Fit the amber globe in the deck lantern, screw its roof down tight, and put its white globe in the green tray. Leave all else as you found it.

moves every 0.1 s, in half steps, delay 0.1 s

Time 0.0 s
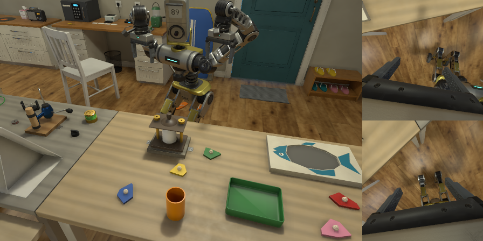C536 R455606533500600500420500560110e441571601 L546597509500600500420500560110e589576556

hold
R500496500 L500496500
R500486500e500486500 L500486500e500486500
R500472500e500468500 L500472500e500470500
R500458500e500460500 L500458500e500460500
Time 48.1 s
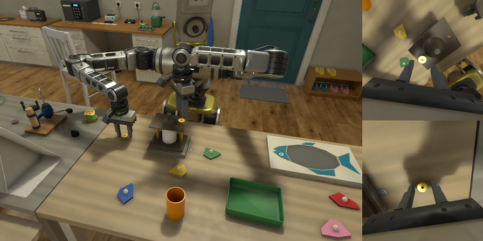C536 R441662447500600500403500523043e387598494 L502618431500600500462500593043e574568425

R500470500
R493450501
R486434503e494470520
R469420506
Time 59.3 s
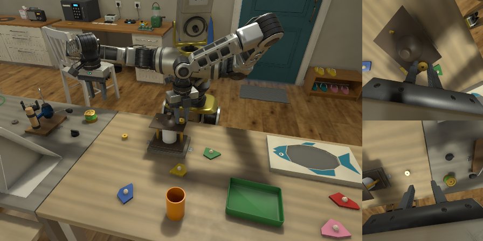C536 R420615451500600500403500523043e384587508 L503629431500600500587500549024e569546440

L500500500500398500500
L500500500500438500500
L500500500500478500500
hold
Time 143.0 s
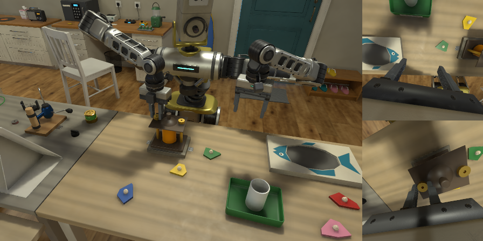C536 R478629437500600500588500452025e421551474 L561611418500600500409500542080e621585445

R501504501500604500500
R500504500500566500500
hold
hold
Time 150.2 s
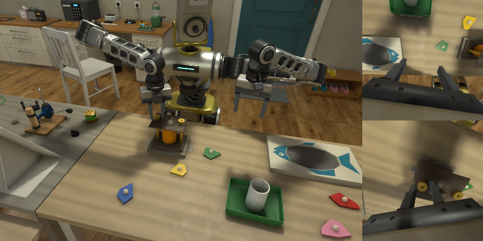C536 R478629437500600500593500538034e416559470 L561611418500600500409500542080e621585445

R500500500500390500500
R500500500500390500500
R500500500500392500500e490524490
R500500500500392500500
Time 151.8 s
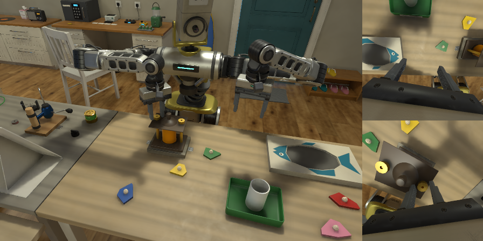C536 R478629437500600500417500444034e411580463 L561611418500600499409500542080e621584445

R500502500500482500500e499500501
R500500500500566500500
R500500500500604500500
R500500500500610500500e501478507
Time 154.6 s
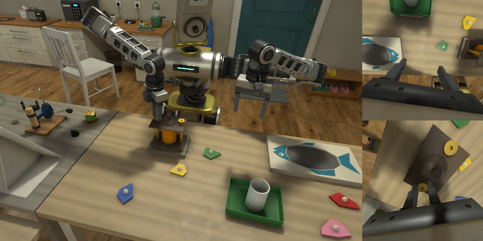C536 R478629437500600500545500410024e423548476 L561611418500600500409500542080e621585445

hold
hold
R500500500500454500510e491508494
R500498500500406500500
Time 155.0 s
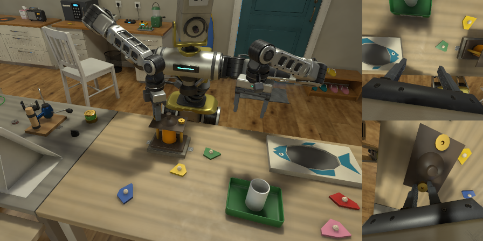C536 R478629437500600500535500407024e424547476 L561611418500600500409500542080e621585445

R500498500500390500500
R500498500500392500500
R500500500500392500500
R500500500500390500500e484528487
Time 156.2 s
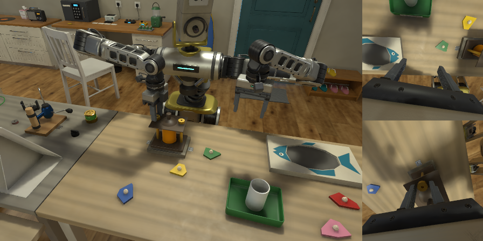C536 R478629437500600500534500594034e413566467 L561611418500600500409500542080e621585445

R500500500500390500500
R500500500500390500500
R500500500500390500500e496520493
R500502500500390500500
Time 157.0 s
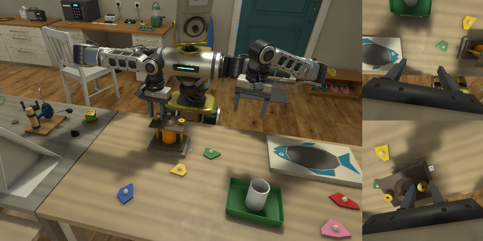C536 R478629437500600500403500524034e411576464 L561611418500600500409500542080e621585445

R500502500500390500500e499514496
R500502500500390500500
R500502500500390500500
R500502500500406500466
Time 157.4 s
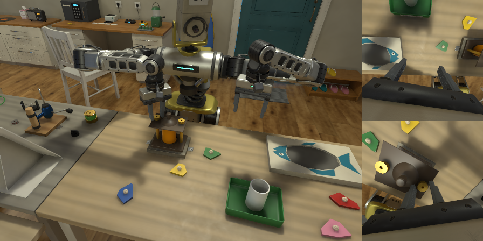C536 R478629437500600500417500444034e411580463 L561611418500600500409500542080e621585445

R500502500500484500500
R500500500500566500500e501486504
R500500500500602500500
R500502500500610500500
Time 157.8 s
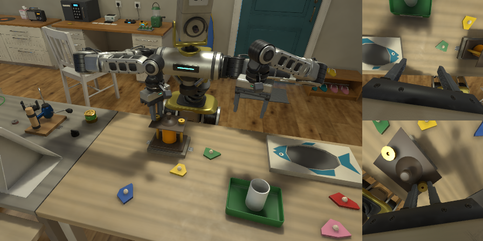C536 R478629437500600500426500432025e411582462 L561611418500600500409500542080e621585445

R500502500500610500500e503478506
R500502500500610500500
R501502501500610500500
R501500501500610500500e504476507
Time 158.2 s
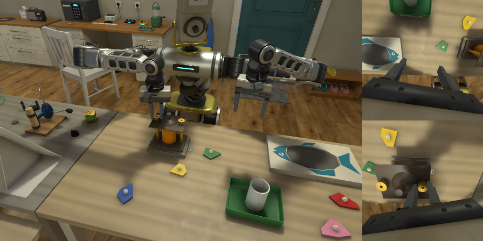C536 R478629437500600500400500509025e411577464 L561611418500600499409500542080e621585445

R501500501500610500500
R501502501500610500500
R501502501500608500500
R501502501500608500500e506476508
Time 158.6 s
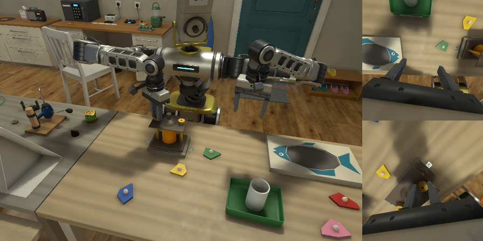C536 R478629437500600500441500580025e412573465 L561611418500600500409500542080e621585445

R503502500500610500500
R503500500500610500500
R503500500500610500500e507472510
R503502500500610500500
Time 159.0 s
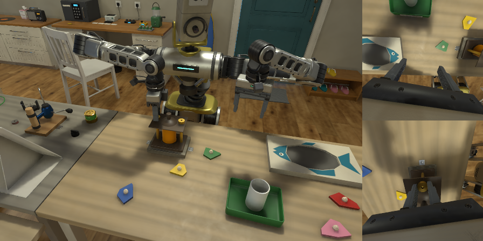C536 R478629437500600500519500598025e413568467 L561611418500600500409500542080e621585445

R501502499499610499500
R501502499499610499500
R501502499500610500500e513470513
R501500499500610500500
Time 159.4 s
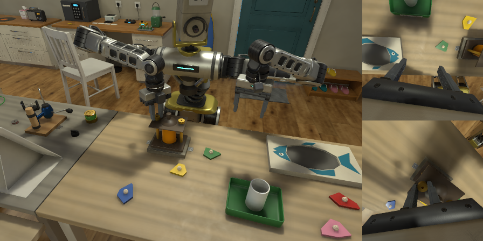C536 R478630437500600500586500551025e415562469 L561611418500600499409500542080e621585445

R501500499500610500500
R501502499500608500500
R501502499500608500500e520466514
R501502499500610500500
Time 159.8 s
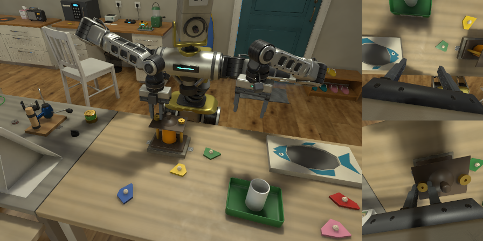C536 R478630437500600500596500471025e418556472 L561611418500600500409500542080e621585445

R500502500500610500500
R500500500500602500500
R500500500500564500500
hold
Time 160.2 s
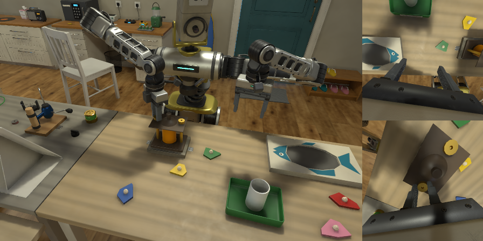C536 R478630437500600500544500410025e423549475 L561611418500600500409500542080e621585445

hold
hold
R500500500500454500510
R500498500500408500500
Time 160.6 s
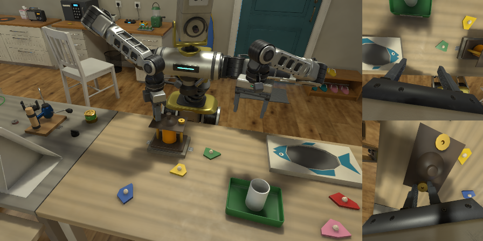C536 R478630437500600500536500407025e423548476 L561611418500600500409500542080e621585445

R500498500500392500500
R500498500500390500500e483526486
R500500500500390500500
R500500500500390500500
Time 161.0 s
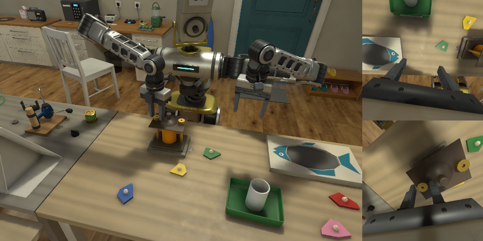C536 R478629437500600500590500457035e419554472 L561611418500600500409500542080e621585445

R500502500500390500500
R501500499500390500500
R500500500500392500500e489524492
R500500500499392499500
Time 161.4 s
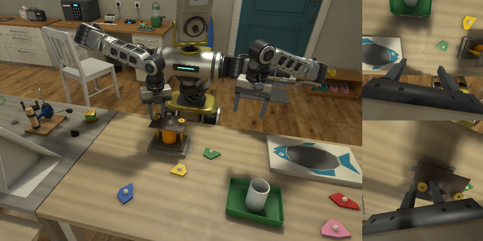C536 R478629437500600500592500539035e415562469 L561611418500600500409500542080e621585445

R500500500500390500500
R500500500500390500500e493524490
R500500500500390500500
R500500500500390500500
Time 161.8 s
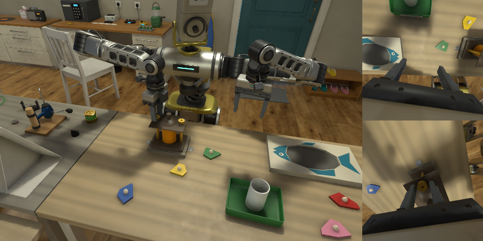C536 R478629437500600500534500594035e413567467 L561611418500600500409500542080e621585445

R500502500500390500500e496520493
R500502500500392500500
R500500500500392500500
R500500500500390500500
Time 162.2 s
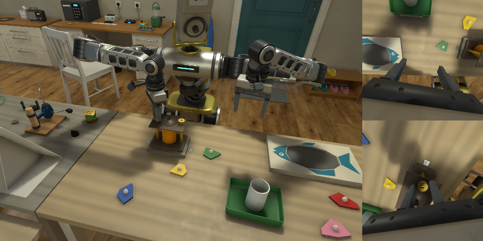C536 R478629437500600500453500588035e412572465 L561611418500600500409500542080e621585445

R500500500500390500500e499518493
R500500500500390500500
R500500500500390500500
R500500500500390500500
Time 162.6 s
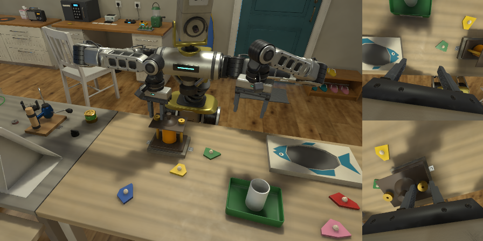C536 R478629437500600500403500524035e411577464 L561611418500600500409500542080e621585445

R500500500500390500500e503514494
R500502500500390500500
R500502500499392501500
R500502500499406501465
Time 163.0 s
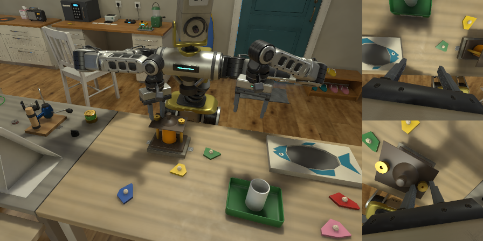C536 R478629437501600500417501444035e411581462 L561611418500600500409500542080e621585445

R501502501500480500500
R500502500500562500500e501484504
R500502500500600500500
R500502500500606500500
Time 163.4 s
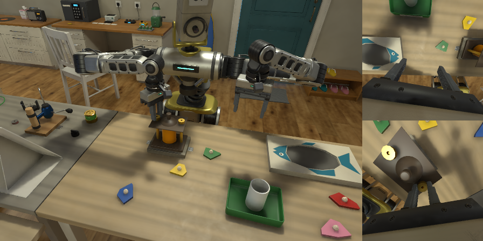C536 R478630437500600500427500431023e411582462 L561611418500600500409500542080e621585445

R500502500500606500500
R500502500500606500500e503478506
R500502500500606500500
R500502500500606500500
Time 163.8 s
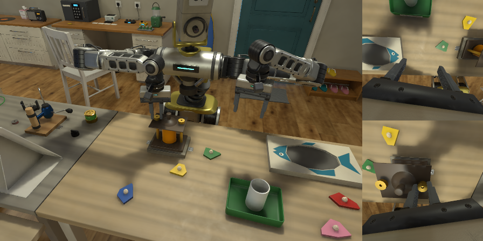C536 R478630437500600500400500505023e411578463 L561611418500600500409500542080e621585445

R500502500500606500500
R500502500500606500500e503476508
R500502500500606500500
R500502500500606500500
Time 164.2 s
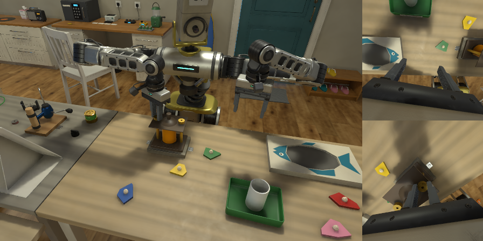C536 R478630437500600500435500576023e412574465 L561611418500600500409500542080e621585445

R500502500500606500500
R500502500500606500500e506476508
R500500500500606500500
R500500500500606500500
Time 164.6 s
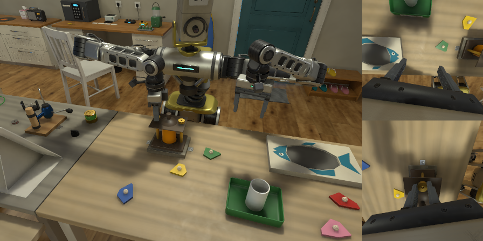C536 R478630437500600500510500600023e413569466 L561611418500600500409500542080e621585445

R500500500500604500500e507474510
R500500500500604500500
R501500499500606500500
R500500500500606500500
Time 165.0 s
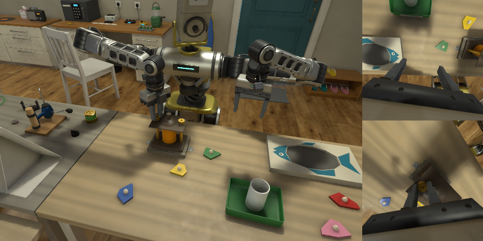C536 R478630437500600500578500562023e414564468 L561611418500600500409500542080e621585445

R500500500500606500500e516470513
R500500500500606500500
R500500500500606500500
R500500500500606500500
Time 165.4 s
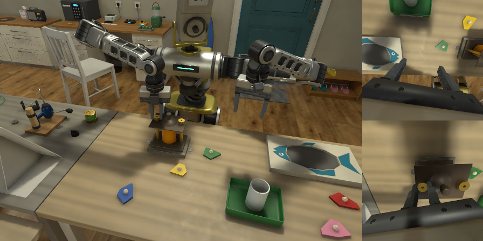C536 R478630437500600500599500487023e417558471 L561611418500600500409500542080e621585445

R500500500500606500500
R500500500500608500500e527464515
R500500500500610500500
R500500500501602501500
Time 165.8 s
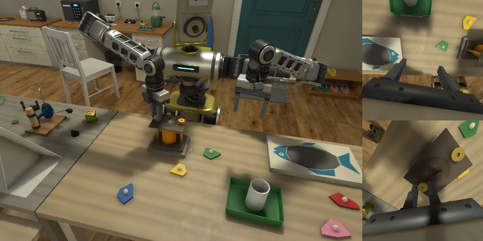C536 R478630437500600500560500420025e421551474 L561611418500600500409500542080e621585445

R500500500501564501500
hold
R500500500500504500500
hold
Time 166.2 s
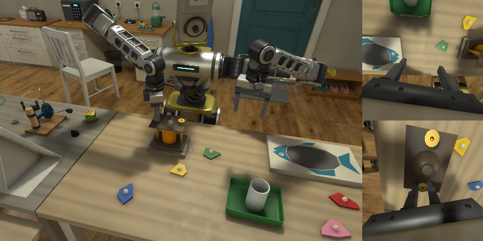C536 R478630437500600500516500401024e424547476 L561611418500600500409500542080e621585445

R500500500500504500500
R500500500500526500500
R500500500500546500500
R500500500500538500500
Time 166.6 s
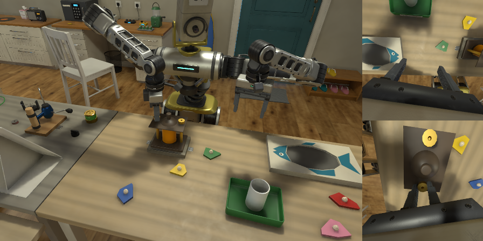C536 R478630437500600500508500400024e425546476 L561611418500600500409500542080e621585445

hold
hold
R500500500500504500514
hold
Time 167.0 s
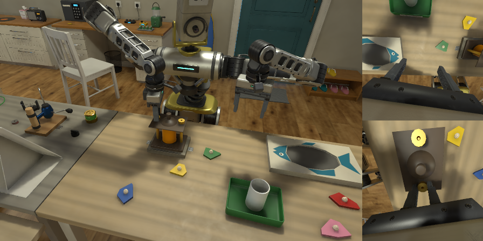C536 R478630437500600500492500400024e426545477 L561611418500600500409500542080e621585445

hold
hold
R500498500
R500486500
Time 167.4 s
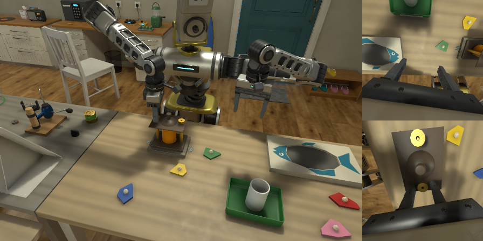C536 R478630437500600500491500400038e426545477 L561611418500600500409500542080e621585445

R500472500
R496460501
R489456503500498500509
R470464507
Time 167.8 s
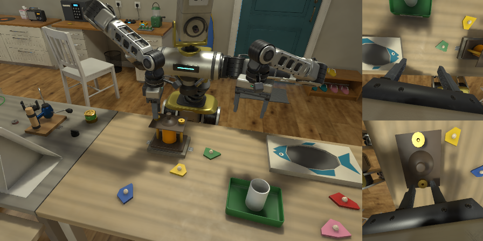C536 R478624437500600500491500400038e425544480 L561611418500600500409500542080e621585445

R449474512500500500519
R422474519
R404470523500500500513e425524561
R404470523e418546554
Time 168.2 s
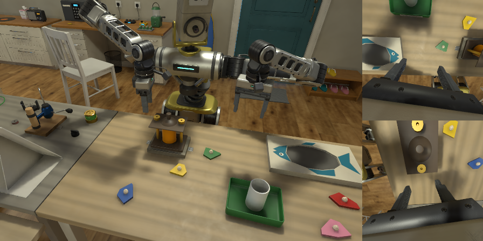C536 R467617440500600500491500400062e416544488 L561611418500600500409500542080e621585445

R412474520501500501505e428554544
R435482514e453538533
R460488509e476518521
R482494504
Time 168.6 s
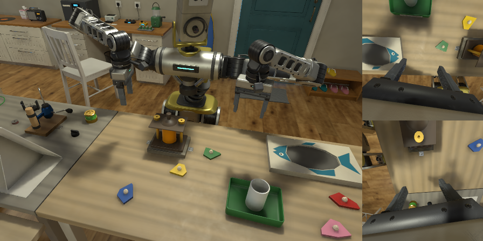C536 R449611444501600500491500400080e401554499 L561611418500600500409500542080e621585445

hold
R500500500
hold
hold
